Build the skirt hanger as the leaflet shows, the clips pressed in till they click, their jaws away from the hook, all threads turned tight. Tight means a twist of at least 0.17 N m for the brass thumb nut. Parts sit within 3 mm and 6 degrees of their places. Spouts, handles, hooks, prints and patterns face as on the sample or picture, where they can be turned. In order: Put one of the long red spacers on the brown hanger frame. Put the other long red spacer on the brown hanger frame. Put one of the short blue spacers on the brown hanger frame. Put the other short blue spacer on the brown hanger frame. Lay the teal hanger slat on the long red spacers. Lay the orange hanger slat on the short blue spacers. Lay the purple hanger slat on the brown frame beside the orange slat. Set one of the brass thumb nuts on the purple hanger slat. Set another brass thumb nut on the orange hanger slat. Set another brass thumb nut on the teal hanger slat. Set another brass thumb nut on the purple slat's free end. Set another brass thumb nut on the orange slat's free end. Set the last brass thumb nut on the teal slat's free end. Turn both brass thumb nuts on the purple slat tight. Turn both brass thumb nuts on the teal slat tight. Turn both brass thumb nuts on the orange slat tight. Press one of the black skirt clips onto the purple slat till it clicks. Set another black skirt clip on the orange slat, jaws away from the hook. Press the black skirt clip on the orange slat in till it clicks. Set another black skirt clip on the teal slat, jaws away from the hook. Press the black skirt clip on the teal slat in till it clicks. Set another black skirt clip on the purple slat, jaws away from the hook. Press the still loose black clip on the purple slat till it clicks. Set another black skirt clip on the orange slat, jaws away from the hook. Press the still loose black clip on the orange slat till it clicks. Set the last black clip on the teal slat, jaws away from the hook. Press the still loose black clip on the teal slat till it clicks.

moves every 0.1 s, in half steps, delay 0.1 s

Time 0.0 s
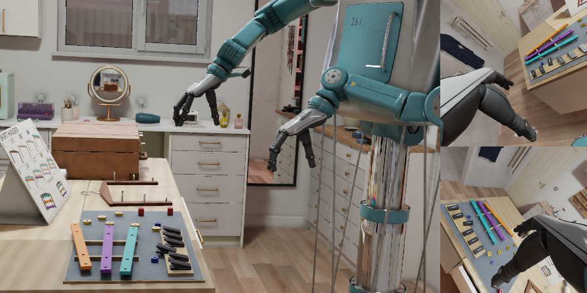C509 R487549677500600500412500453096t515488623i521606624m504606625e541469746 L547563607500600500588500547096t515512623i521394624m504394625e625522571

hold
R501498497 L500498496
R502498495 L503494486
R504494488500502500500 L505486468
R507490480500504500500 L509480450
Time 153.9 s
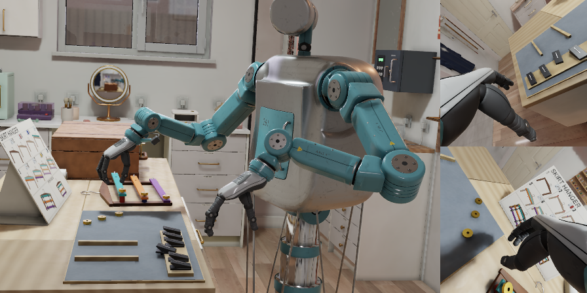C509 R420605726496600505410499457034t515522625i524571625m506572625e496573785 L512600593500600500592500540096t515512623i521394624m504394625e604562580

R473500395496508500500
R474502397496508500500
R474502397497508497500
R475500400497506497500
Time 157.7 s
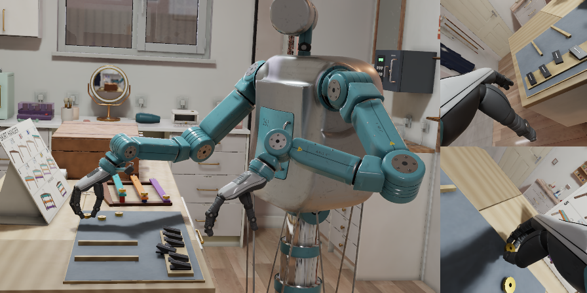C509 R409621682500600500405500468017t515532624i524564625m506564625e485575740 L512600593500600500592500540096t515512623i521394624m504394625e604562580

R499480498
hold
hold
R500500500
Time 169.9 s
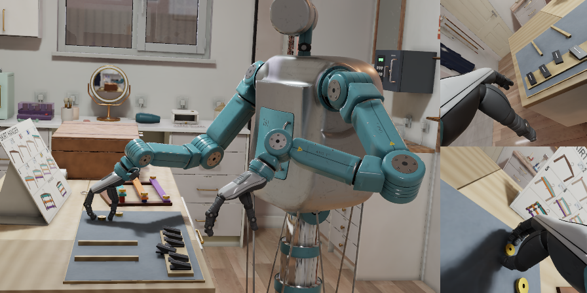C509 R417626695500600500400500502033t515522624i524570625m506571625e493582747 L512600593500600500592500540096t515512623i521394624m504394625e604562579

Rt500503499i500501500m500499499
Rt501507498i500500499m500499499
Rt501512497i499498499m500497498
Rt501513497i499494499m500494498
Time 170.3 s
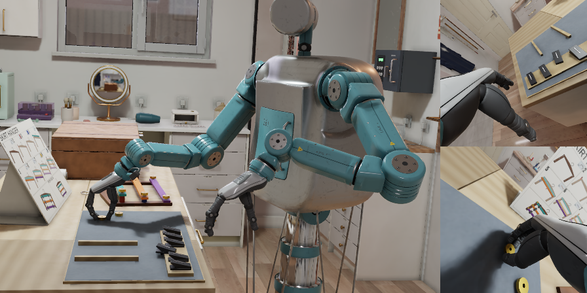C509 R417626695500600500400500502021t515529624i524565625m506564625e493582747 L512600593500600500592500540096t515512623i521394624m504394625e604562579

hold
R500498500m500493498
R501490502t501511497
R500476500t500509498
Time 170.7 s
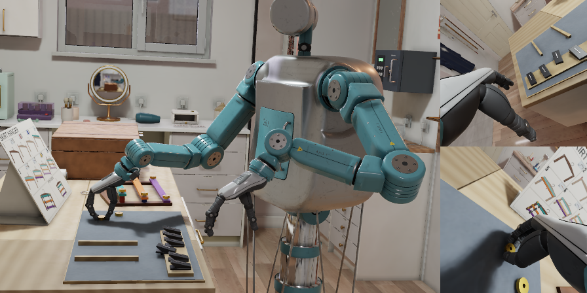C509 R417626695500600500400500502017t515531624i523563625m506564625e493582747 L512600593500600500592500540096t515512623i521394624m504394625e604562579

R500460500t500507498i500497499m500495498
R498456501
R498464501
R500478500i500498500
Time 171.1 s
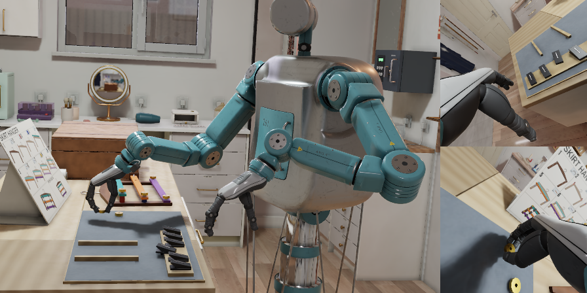C509 R418619695500600500400500502017t515531624i524562625m507564625e492581748 L512600593500600500592500540096t515512623i521394624m504394625e604562579

hold
hold
hold
R500492500
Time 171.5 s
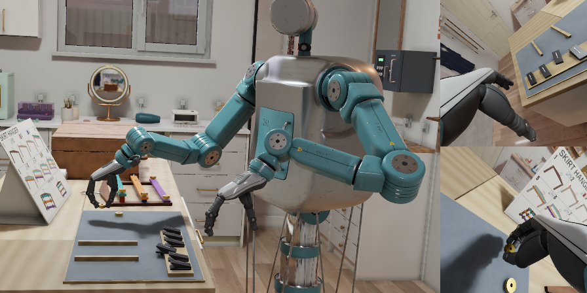C509 R418616695500600500400500502017t515531624i524563625m507564625e491580748 L512600593500600500592500540096t515512623i521394624m504394625e604562579

R500480500
R500464504
R501454515
R502458533500502500500
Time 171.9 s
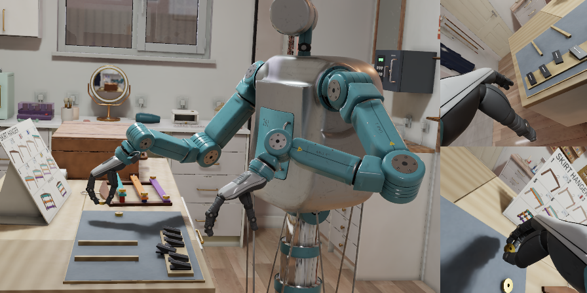C509 R418612695500600500400500502017t515531624i524563625m507564625e491580748 L512600593500600500592500540096t515512623i521394624m504394625e604562579

R501470553500504500500e497496542
R504486578500506500500
R504494597500508500500
R504500607499508498500
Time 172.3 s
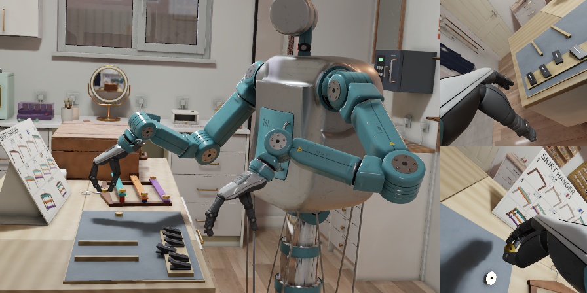C509 R418606706499600500400499505017t515531624i524563625m507564625e490579756 L512600593500600500592500540096t515512623i521394624m504394625e604562579

R505500611501508497500
R505500611502508499500
R505500611500508500500t501509498i499496499m499494498
R506500613500508500500t501510498
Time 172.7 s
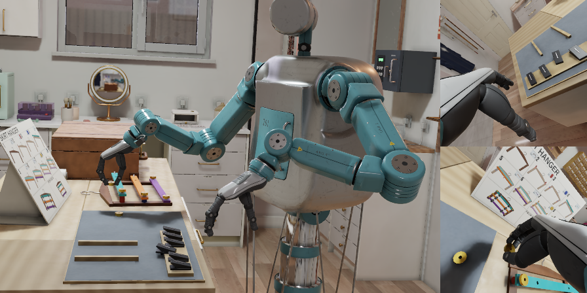C509 R419606728500600500401500511017t515531624i524563625m507564625e496579772 L512600593500600500592500540096t515512623i521394624m504394625e604562579

R504500614500510500500t501511497m500493497
R504500614502510499500e535476570
R505500611502508499500t500512496i499494498m500492497
R505500611502508499500
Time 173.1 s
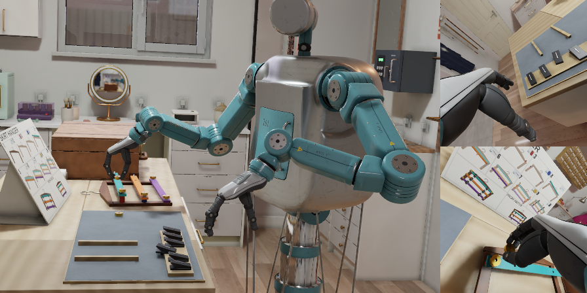C509 R420606749500600500401500516017t516531624i524562625m506563625e503576787 L512600593500600500592500540096t515512623i521394624m504394625e604562579

R506500613500508500500
R504500614500508500500
R504500614500510500500
R505500611502510499500
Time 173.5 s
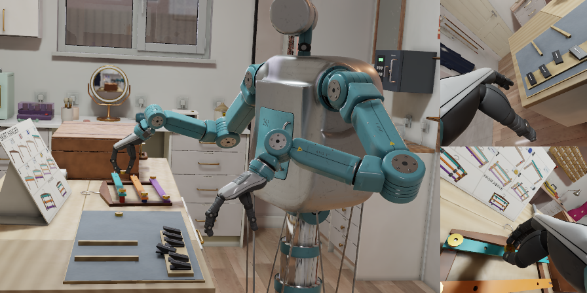C509 R421606776500600500403500522016t515531624i524562625m506563625e511570798 L512600593500600500592500540096t515512623i521394624m504394625e604562579

R505500611502508499500
R505500611501508502500
R506500613501510502500
R506500613502510499500
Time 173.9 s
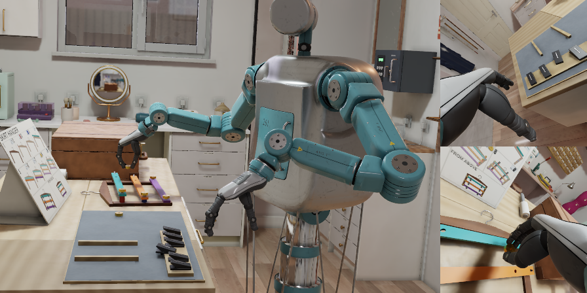C509 R422606799500600500404500528016t515531624i524562625m506563625e517566805 L512600593500600500592500540096t515512623i521394624m504394625e604562579

R505500609502508499500
R504500597500506500500
R505502581500506500500
R503512559
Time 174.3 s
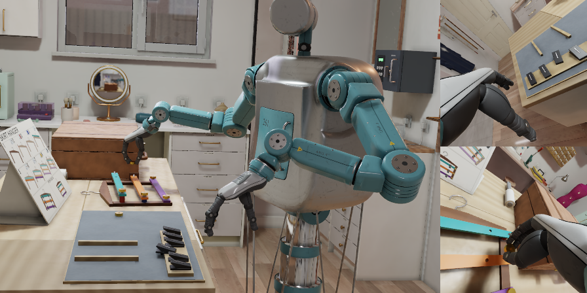C509 R423606819500600500406500533016t515531624i524562625m506563625e518562808 L512600593500600500592500540096t515512623i521394624m504394625e604562579

R501522538502504499500
R501526519
R500522506t500508498i500497499m500495498
R500514500
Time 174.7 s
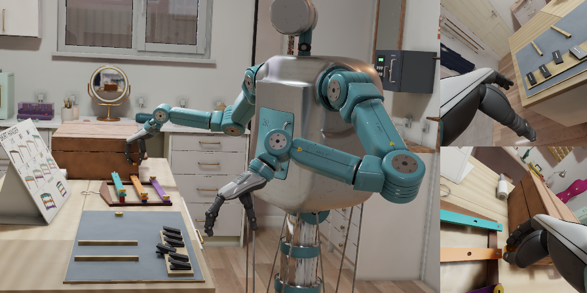C509 R423609831500600500407500536016t515531624i524562625m506563625e517562808 L512600593500600500592500540096t515512623i521394624m504394625e604562579

hold
hold
hold
R499506498
R499512496
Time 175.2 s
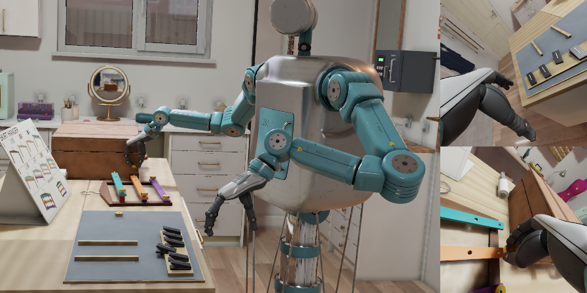C509 R423611831500600501407500537017t515531624i524562625m507563625e517562808 L512600593500600500592500540096t515512623i521394624m504394625e604562580

R498520494
R496526495
R497524497
R499516498
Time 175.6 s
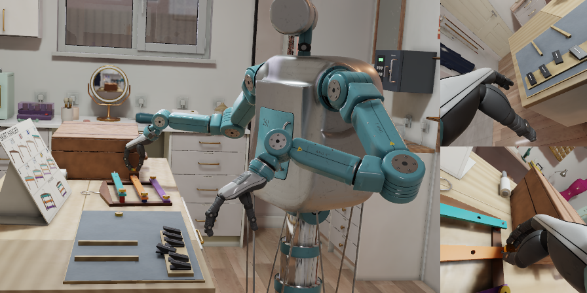C509 R423615830500600501407500537017t515531624i524562625m507563625e516563807 L512600593500600500592500540096t515512623i521394624m504394625e604562580

R499510498
R500510500
R500510500
R500508500
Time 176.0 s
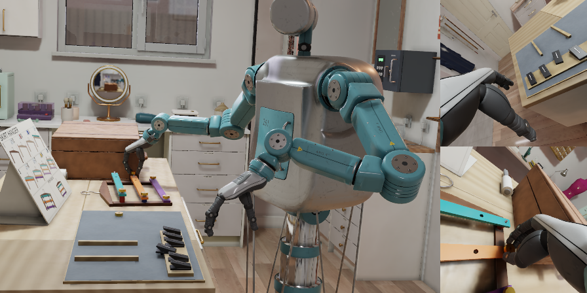C509 R423618829500600501407500537017t515531624i524562625m507563625e516564806 L512600593500600500592500540096t515512623i521394624m504394625e604562580

R500504500
R500502500498500501500
hold
hold
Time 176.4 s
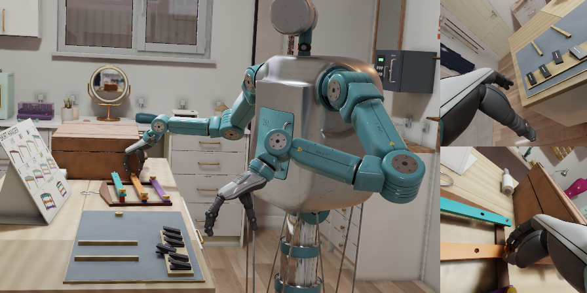C509 R423619829500600501407500536017t515531624i524562625m507563625e516565806 L512600593500600500592500540096t515512623i521394624m504394625e604562580

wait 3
R500498500
hold
hold
Rt500504499i500499500m500497499
Rt500501500i500499500m500499500
Rt500499500i500501500m500501500
R499496498t500498500i500502500m500502500
R499488498t500498500i500503500m500503500
R500478500t500497500i500503500m500503500
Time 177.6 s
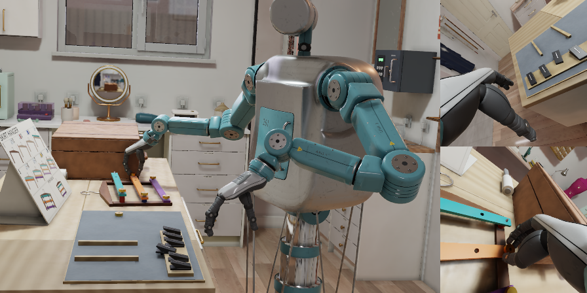C509 R423619829500600500407500537019t515529624i524562625m507564625e516565806 L512600593500600500592500540096t515512623i521394624m504394625e604562580

R501464497t500494500i500507500m500506500
R502450489500498500500
R501448470i500505501
R501458452500496500500
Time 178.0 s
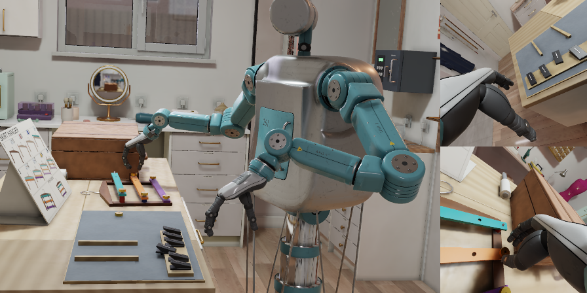C509 R423613829500600500407500536029t515524624i524568625m507569625e517563807 L512600593500600500592500540096t515512623i521394624m504394625e604562580

R502476426500494500500e511502502
R503490407500492500500
R505498393500490500500
R505500389500490500500
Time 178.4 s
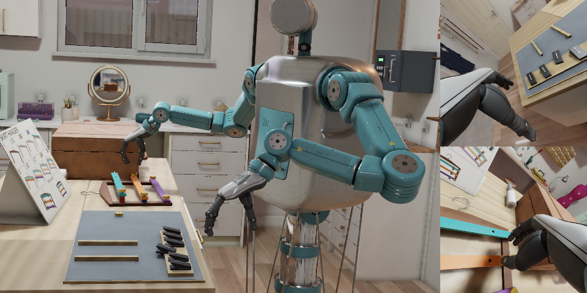C509 R423606817500600500406500533034t515522624i524571626m507571625e519563808 L512600593500600500592500540096t515512623i521394624m504394625e604562580

R505500387499490498500
R504500385499490498500
R504500385498490501500
R507500386498490501500
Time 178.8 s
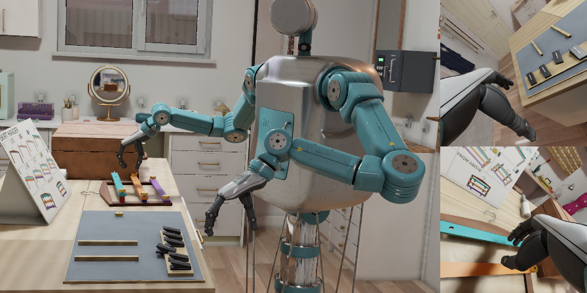C509 R424605791500600501403500526034t515522624i524571626m507571625e518568804 L512600593500600500592500540096t515512623i521394624m504394625e604562579

R507500386497490499500
R504500385499490498500
R504500385500490500500
R505502387500490500500
